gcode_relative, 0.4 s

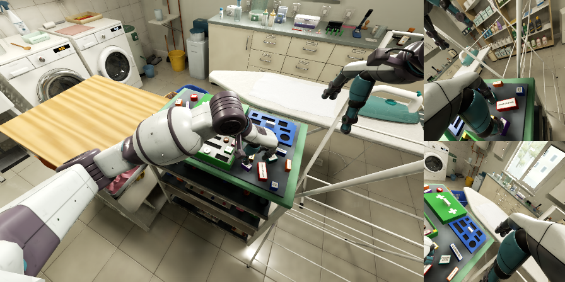R 606 -282 276, 0 0 -100, 100 0 0, 119, tips 21 -14 152, 30 130 154, 6 130 155. L 543 -97 85, 4 0 -100, -39 92 -2, 29, tips 21 -24 153, 22 -92 154, 9 -55 93. Camera 194 11 574, 64 9 -77, 14 -99 0

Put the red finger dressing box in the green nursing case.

T2 G91 G1 X-17.1 Y-29.6 Z-14.4 A0.5 B2.0 C-14.2 S29.4
